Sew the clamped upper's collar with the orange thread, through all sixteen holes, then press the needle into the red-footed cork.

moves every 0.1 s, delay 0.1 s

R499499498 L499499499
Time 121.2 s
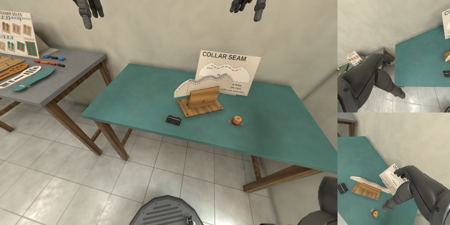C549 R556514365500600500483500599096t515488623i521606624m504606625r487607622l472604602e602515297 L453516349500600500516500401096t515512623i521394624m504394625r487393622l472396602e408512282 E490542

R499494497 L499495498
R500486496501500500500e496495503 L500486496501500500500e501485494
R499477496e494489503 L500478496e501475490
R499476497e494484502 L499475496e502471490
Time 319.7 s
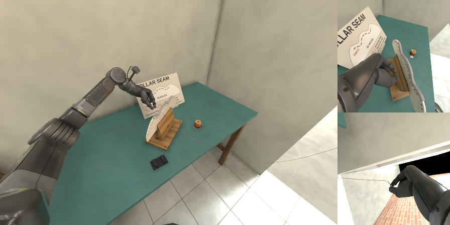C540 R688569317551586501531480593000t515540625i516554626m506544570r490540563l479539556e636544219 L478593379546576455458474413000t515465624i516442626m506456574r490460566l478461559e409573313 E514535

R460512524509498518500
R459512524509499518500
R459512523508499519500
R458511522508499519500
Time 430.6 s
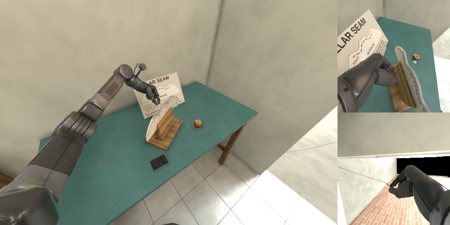C540 R690568321563576483535491593000t514538625i517551625m507544571r490540563l478539557e635539230 L483594389547576455458474413000t515464625i516442626m506456574r491460566l478461560e422571319 E514535

R455512528512500518500
R455512527511500519500
R456511526511500519500e497501511
R457511525511501519500e497500511
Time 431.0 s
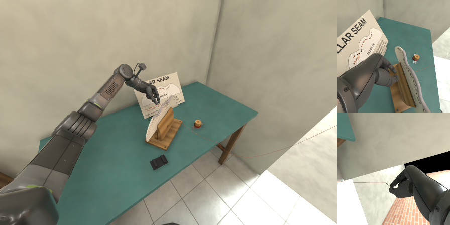C540 R672574333542591497538485591000t514538625i517551625m507544571r490540563l478539557e634541234 L483594389547576455458474413000t515464625i516442626m506456574r491460566l478461560e422571319 E514535

R456511525510501519500
R456511524510500520500
R456510524510500520500
R457510523509500519500
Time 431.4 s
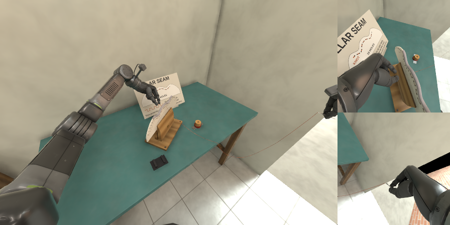C540 R654580344517598510543484589000t514538625i517551625m507544571r490540563l478539557e633542239 L483595390547576455458474413000t515464625i516442626m506456574r491460566l478461560e422571319 E514535

R457510523509500519500
R457510522508500520500e496504513
R457510521508501521500
R459508520508501520500
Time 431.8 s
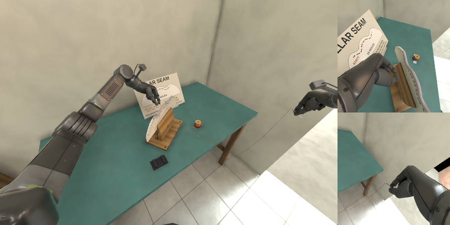C540 R636585354490597522548486587000t514538625i517551625m507544571r490540563l478539557e632545243 L483595390547576455458474413000t515464625i516442626m506456574r491460566l478461560e422571319 E514535

R458510520507500520500
R458508519507500521500
R458508518507500521500
R458507517507500521500e495512514
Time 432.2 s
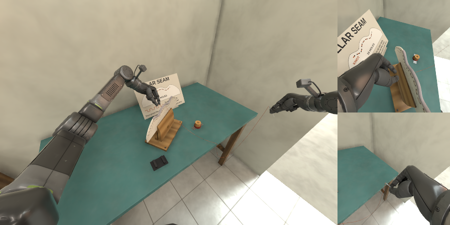C540 R619589363464588531552491585000t514538625i517551625m507544571r490540563l478539557e631549248 L483595390547576455458474413000t515464625i516442626m506456574r491460566l478461560e422572319 E514535

R458506517507500521500e494512515
R458507516506500521500e494514513
R459506515506500520500e493516513
R458506514506500520500e492518514
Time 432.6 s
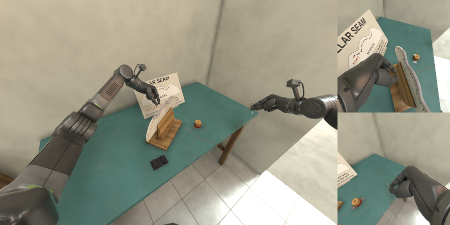C540 R601590370441571538553499585000t514538625i517551625m507544571r490540563l478539557e629554253 L483594389547576455458474413000t515464625i516442626m506456574r491460566l478461560e422571319 E514535

R458505514507500521500e490519515
R458506513507500521500e489520515
R458506512506500521500 L500499499
R457506510506500521500
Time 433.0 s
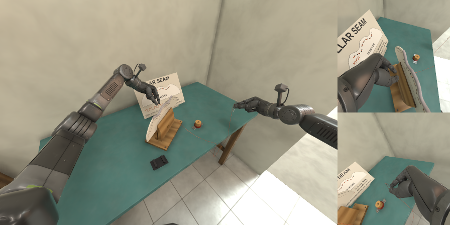C540 R584592376423548543552507585000t514538625i517551626m507544571r490540563l478539557e625561258 L483594389547576455458475413000t515464625i516442626m506456574r491460566l478461560e422571319 E514535

R457505509506501521500
R457504508507501520500
R456504506507501520500t501506499i501496499l501501499e483519517
R456504504506501521500e482516517
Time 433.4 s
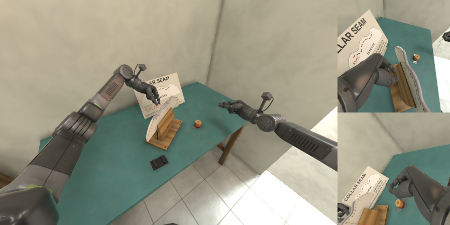C540 R566594381414520546550515586000t514538625i517551626m507544571r490540563l478539557e620570264 L483595389547576455458474413000t515464625i516442626m506456574r491460566l478461560e422571319 E514535

R456504503506501521500e479518517
R456503501506502521500
R457502499506502520500
R458502497506503520500
